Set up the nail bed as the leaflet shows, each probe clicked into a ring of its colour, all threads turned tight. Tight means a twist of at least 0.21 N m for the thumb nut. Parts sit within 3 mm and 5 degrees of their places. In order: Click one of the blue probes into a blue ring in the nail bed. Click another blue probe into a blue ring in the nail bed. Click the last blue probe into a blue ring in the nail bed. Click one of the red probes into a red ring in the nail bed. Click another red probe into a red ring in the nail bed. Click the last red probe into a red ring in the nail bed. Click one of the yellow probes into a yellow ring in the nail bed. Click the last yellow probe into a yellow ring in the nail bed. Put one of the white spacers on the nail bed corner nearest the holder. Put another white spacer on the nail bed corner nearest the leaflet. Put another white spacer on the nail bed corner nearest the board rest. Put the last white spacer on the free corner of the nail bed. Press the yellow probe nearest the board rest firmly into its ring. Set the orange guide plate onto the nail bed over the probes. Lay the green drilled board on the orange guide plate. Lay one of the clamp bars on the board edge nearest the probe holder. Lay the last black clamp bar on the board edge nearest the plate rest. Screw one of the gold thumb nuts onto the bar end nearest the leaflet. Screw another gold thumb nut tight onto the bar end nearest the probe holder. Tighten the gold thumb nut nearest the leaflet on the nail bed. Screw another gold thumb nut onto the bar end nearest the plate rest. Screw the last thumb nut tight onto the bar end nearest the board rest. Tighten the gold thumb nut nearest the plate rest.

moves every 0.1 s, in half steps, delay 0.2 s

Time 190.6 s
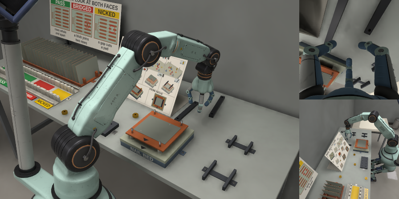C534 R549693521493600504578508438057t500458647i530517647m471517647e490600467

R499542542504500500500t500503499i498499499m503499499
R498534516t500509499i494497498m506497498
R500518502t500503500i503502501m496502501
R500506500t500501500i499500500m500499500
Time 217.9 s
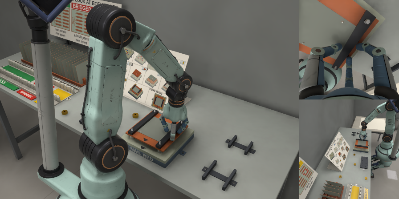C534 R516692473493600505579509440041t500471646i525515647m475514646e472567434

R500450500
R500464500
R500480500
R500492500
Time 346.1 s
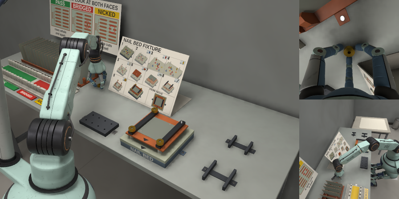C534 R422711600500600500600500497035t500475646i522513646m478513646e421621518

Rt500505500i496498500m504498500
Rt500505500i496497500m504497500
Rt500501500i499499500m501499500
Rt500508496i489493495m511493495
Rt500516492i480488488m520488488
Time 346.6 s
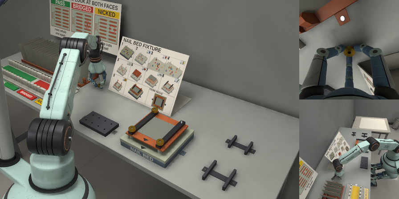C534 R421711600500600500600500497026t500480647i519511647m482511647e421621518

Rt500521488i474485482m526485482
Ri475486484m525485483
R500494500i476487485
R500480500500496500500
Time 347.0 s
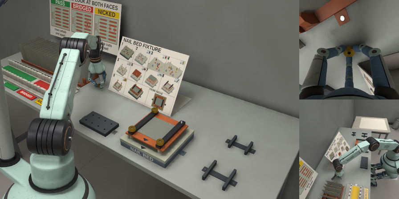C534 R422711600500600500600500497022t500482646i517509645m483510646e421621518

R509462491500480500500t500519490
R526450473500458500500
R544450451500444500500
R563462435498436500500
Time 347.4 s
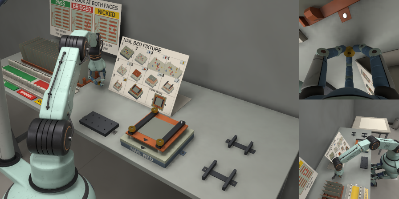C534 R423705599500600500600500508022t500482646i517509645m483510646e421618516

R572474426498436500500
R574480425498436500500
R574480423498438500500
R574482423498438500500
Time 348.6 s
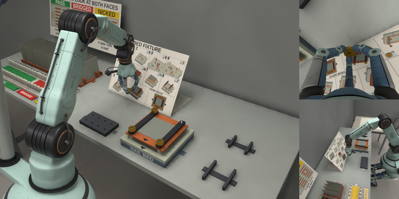C534 R468690551500600500510500599022t500482646i517510645m483510646e438584483

R572482422498438500500
R572482424498440498500
R574482425498438498500
R574482425498438500500
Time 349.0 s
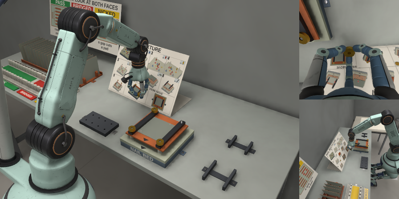C534 R484687534500600500465500594022t500482646i517510645m483510646e441579474

R574482425498438500500
R572482424498438500500
R570482424498438500500
R572482424498438500500i476489485
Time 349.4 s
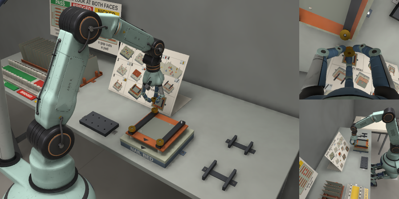C534 R500683518500600500427500569022t500482646i517510645m483510646e444577467

R574484425498438500500
R574486425500436500500
R567498430500436500500
R558514439498434498500
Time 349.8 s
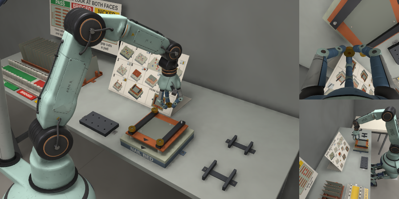C534 R516679501500600500404500528022t500482646i516510645m482510646e448577462

R542526457498446498500
R518530482498466500500
R504524497500484500500
R498512502500494498500i477488486m527485482
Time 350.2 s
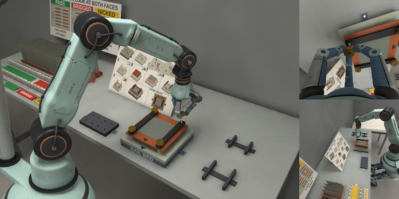C534 R527682489500600500401500487022t500482646i516510645m482510646e455579460

R498502500
hold
hold
hold
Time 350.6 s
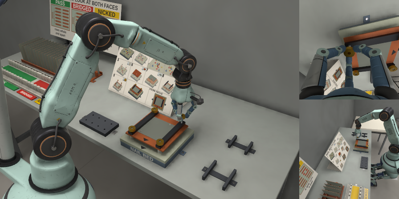C534 R527685489500600500402500482022t500482646i516510645m482510646e456580460

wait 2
R500506498504506502500t499517491i479489488m526487483
R500512498506510503500t499517492i480489489m525487484
R500516498506508503500t499516492i481490489m524487485
R498518498504504500500t499516492m523487485
R498516498502502500500t499515492i480490489
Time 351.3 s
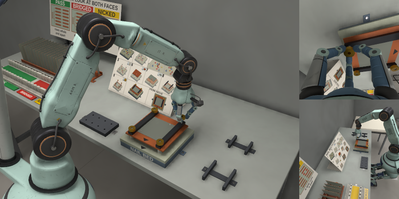C534 R527686489499600502401500486022t500482646i516510645m483510646e457580460

R500514500t499515493i481491490m523488486
R500508500500506500500
R500502500500518500500
R498502500500554500500
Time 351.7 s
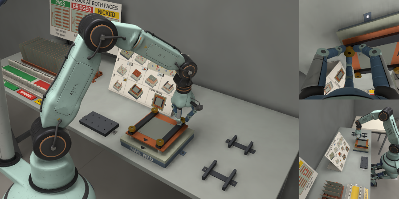C534 R526690489499600504401499488022t500482646i516510645m483510646e458581460

R498502500500590500500
R498502500500606500500
R498502500500610500500
R498502500500612500500
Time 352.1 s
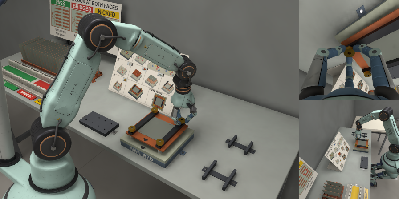C534 R526690489500600504403499526023t500482646i517510645m483511646e457581460

R498502502500612500500
R498502502500612500500
R498502502500610500500
R500502502500610500500
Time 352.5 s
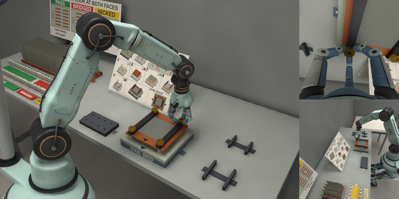C534 R526690489503600502455499589022t500482646i517510645m483511646e456580460

R500502502500614500500
R500502502500612500500
R500502502498612500500
R500502502498612500500
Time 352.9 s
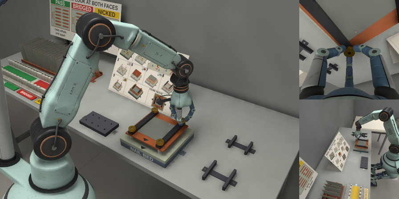C534 R526690489503600499535499594022t500482646i517510646m483511646e456580461

R502502502500614498500t499514493i481492491m522486486
R502502502500612498500
R502502502500610500500
R502502502500612500500
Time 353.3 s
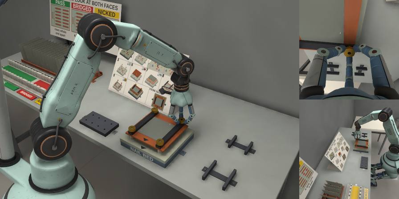C534 R526690489502600496593500536022t500482646i517510646m483511646e457581462

R502502500500612500500
R502502500500610500500
R502502500500610500500
R502502500500610500500
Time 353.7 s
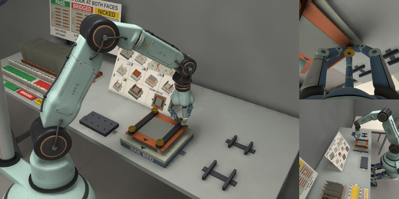C534 R526690490498600496589500455023t500482646i517510646m483510646e459582462

R502502498500612500500
R502502498500612500500
R502502498500612500500
R500502498500610500500
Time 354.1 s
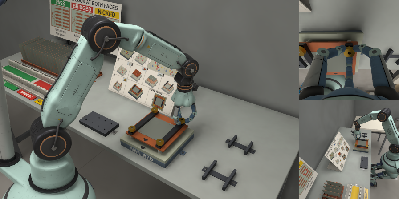C534 R526690490496600499528500404023t500482646i517510646m483510646e460583462

R500502498500610500500
R500502498500612500500
R500502498500606500500
R500502498500564500500
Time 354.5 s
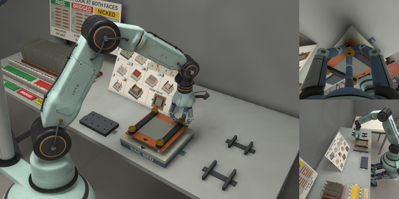C534 R527690489496600502447500415023t500482646i517510646m483510646e459582461

R500502500500522500500
hold
hold
R500500500498500500500t499511495i486494494m517490490
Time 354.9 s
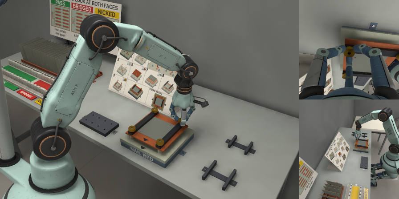C534 R526690489497600504413500451023t500482646i517510646m483510646e459582460

R500500500496498498500t500504498i495498498m506496497
R498500502496490498500t500499500i501500500m499500500
R498498502496478498500t500497500i503501500m498501500
R498498502496442498500t500497500i503502500m497502500
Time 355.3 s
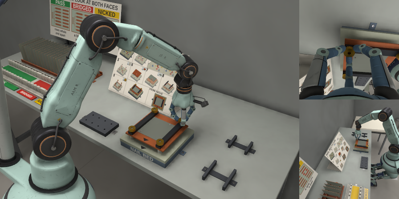C534 R527690489498600503413500451023t500482646i517511646m482510646e459582460

R500498502498408498500
R500500500500392500500i501501500m499501500
R500500500500388500500t500499500
R500500500500390500500t500498500i501500500
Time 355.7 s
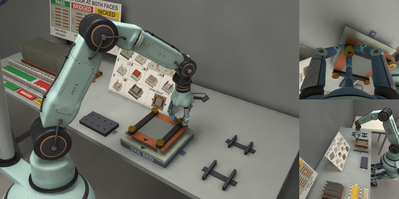C534 R526690489500600500439500421030t500478646i520512646m479512646e458581461

R500500500500388500500m499501500
R500500498500390502500
R500500498500388502500t500499500
R500500500500390500500
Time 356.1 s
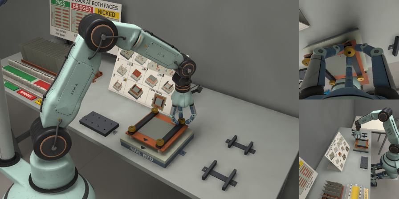C534 R526690489500600500518500402032t500476646i521512646m479512646e458581461

R500500500500390500500
R500500500500390500500
R500500500500388500500
R500500500500390502500
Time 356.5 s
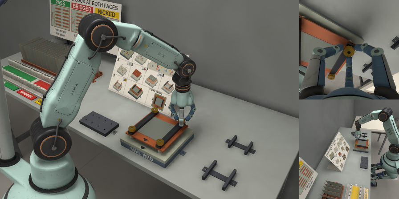C534 R526690489500600500585500447034t500475646i521512646m478513646e458581461

R500500500500390502500
R500500500500390500500
R500500500500388500500
R500500500500388500500
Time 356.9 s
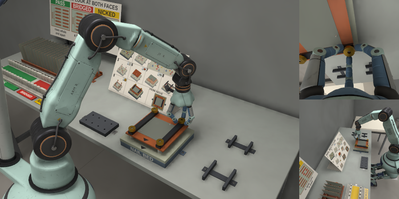C534 R526690489500600500596500527034t500475646i521512646m478513646e458581461

R500500500500390500500
R500500500500388500500
R500500500498388502500
R500500500498390502500
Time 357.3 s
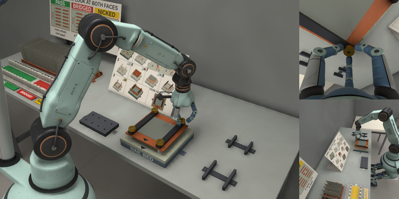C534 R526690489500600501545499589034t500475646i521512646m478513646e457581461

R500500500500388500500
R500500500500390500500
R500500500500390500500
R500500500500388500500
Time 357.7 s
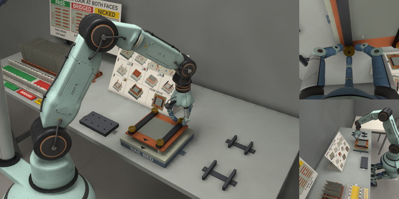C534 R526690489500600500463500593034t500475646i521512646m478513646e458581461

R500500500500396500500
R500500500500436500500
R500500500500478500500
hold
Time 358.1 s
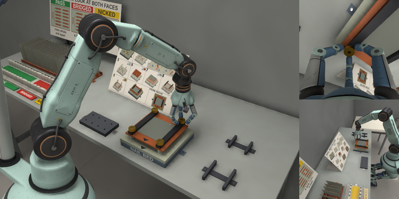C534 R526690489500600500407500537034t500475646i521512646m478513646e458581461

R500500500500500500500
hold
Rt500504500i497498500m504498500
hold
Rm504498500
R500500500500502500500t500504500i501500500m504498500
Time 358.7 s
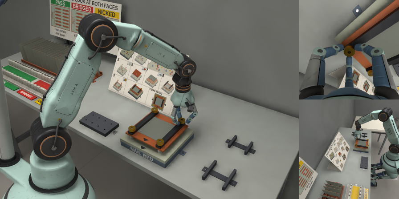C534 R526690489500600500404500528033t500476646i521512646m479513646e458581461

R500500500500504500500t500504500m504498500
R500500500500508500500t500500499i499499500m501499500
R500500500500520500500t500506497i490495496m508494495
R500500500500558500500t500511494i484491492m514491491
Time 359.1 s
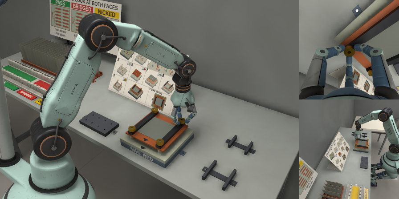C534 R526690489500600500404500529027t500480647i520512646m482511647e458581461

R500500500500598500500t500510496i487493494m512492493
R500500500500614500500t500511496i486493494m513491493
R500500500500620498500t500512495i484492492m514489492
R500500500500620498500t500514494i482491491m516488490
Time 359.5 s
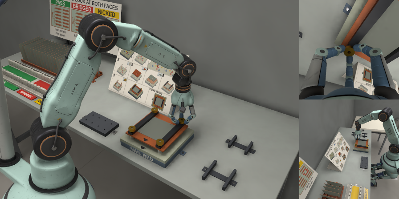C534 R526690489500600500424500565024t500480645i518510646m484511646e458581461

R500498500500618500500t500515492i480489489m518487488
R500500500500618500500
R500500500500620500500
R500498500500620500500m517487489
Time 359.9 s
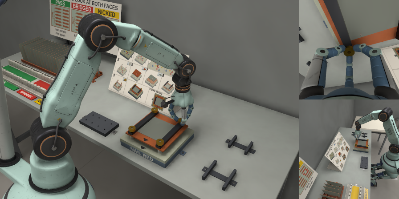C534 R526690489500600500504500600023t500481646i517510646m484510646e458581461

R500498500500618498500
R500498500500618498500
R500498500500620498500
R500498500500620500500
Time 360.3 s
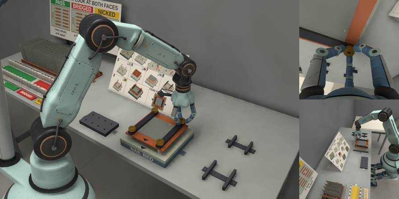C534 R526690489500600499580500560023t500481645i517510646m484510645e458581461

R500498500500620500500
R500498500500620498500i482489490m517486489
R500498500500620498500
R500498502500620498500
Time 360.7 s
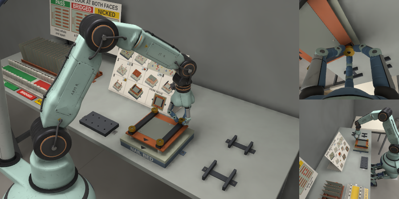C534 R526690489499600499597501475023t500481645i517510646m484510645e458582461

R500498502500618498500
R500498500500620498500
R500498500500618500500
R500498502500620500500
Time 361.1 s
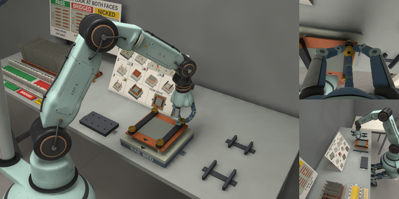C534 R526690489500600500540500408023t500481645i517510646m484510646e458582461

R500498502500620500500
R500498500500620498500
R502498500500612498500
R502498500500572500500m517485488
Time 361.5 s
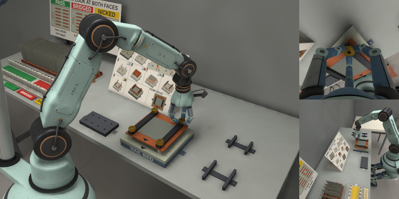C534 R526690489499600500454500411023t500481645i517510646m484510646e458582461

R502498500500524500500
hold
hold
Rt500512495i486491493m514489492
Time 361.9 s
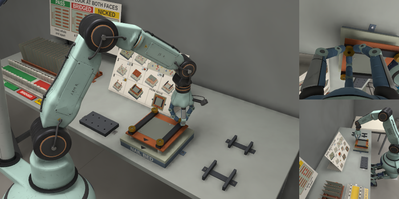C534 R526690489500600500415500447023t500481645i517510646m483509646e458581461

R500498500500498500500t500504499i495497498m505496498
R500498500500490500500t500499500i501500500m499500500
R502498500500476500500t500497500i502501500m498501500
R502498500500442500500
R500500500500408502500
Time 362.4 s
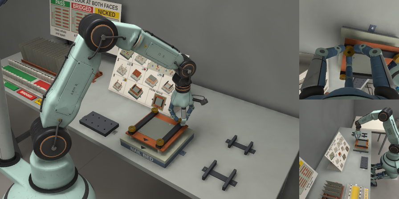C534 R526690489500600500418500443026t500479646i518511646m482510646e458581461

R498500500498390502500t500500499
R500500500500388500500t500501500
R500500500500388500500
R500500500500388500500
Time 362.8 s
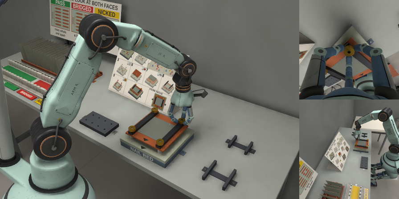C534 R526690489499600499472499404029t500478645i519511646m481511646e458582461

R500500500500386500500
R500500500500388502500
R500500500500386502500
R500500500500386500500
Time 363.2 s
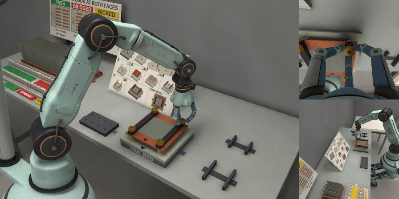C534 R526689489500600500553500415029t500478646i519511646m480511646e458581461

R500500498500388500500
R500500500500388502500
R500502500500386502500
R500500500500388500500
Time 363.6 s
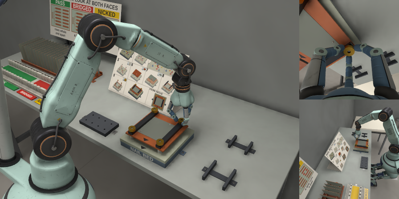C534 R526689489500600500599500484029t500478646i519512646m481511646e457581461

R500500500500388500500
R500500500500388502500
R500500500500386502500
R500500500500386500500
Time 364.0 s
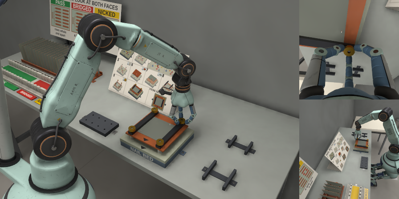C534 R526690489500600500578500563029t500478646i519511646m481511646e457581461

R500500500500386500500
R500500500500386500500
R500500500500386500500
R500500500500388500500
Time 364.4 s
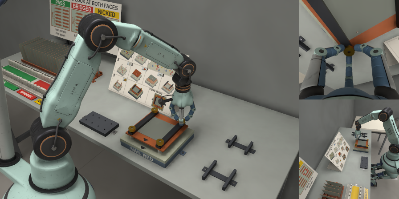C534 R526690489500600500504500600029t500478646i519511646m481511646e458581461

R500500500500388500500
R500500500500388500500
R500500500498386500500
R500500500498394500500
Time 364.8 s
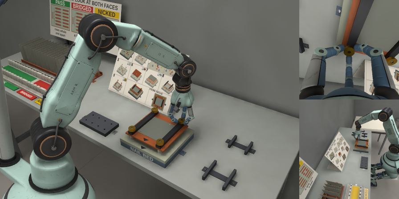C534 R526690489500600501428499569029t500478646i519511646m481511646e458581461

R500500500500434500500
R500500500500476500500
hold
hold
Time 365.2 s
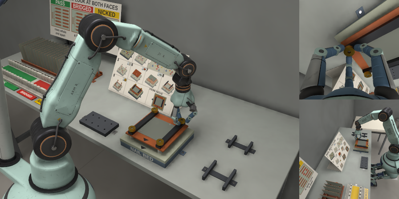C534 R526690489500600500401500516029t500478646i520511646m481511646e458581461

Rt500503501i497498501m504498501
hold
R500500500500502500500t500501500i496498500m504498500
R500500500500504500500t500503498i495497497m505497497
R500502500500508500500t500510495i487493493m513493492
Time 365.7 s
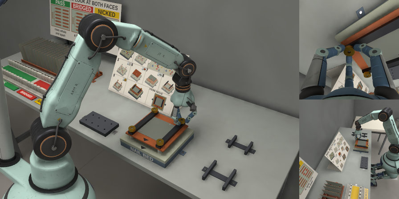C534 R526689489500600500401500515026t500479647i519511647m482510648e458581461

R500502500500520500500t500516492i480489488m520489487
R500500500500556500500t500516492i479488487m521488487
R500498500500592500500i479489488m519488488
R500498500500610498500m519487488
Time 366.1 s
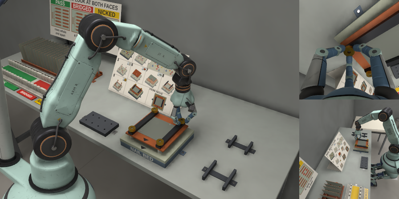C534 R526690489500600500404500528023t500481646i518510646m484510646e458581461

R500498500500614498500
R500498500500612500500
R500498498502612500500
R500498498500612498500
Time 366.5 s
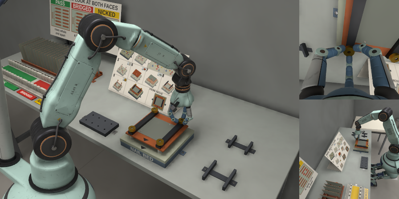C534 R526690489500600500454500589023t500481646i518509646m484510646e457581461

R500498500500614500500
R500498500500614500500
R500498500500612500500
R500498500500612498500
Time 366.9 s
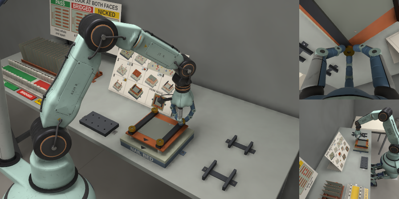C534 R526690489500600500537500593023t500481645i518510646m484510646e458581461

R500498500500614498500
R500498500500612500500i479490488m518486488
R500498500500614500500
R500498500500614500500
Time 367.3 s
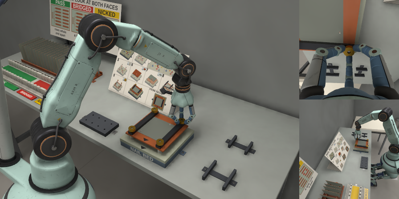C534 R526690489500600500594500535023t500481645i517509646m484510646e458581461

R500498500500614498500
R500498500500612498500
R500498500500614498500
R500498500500614500500
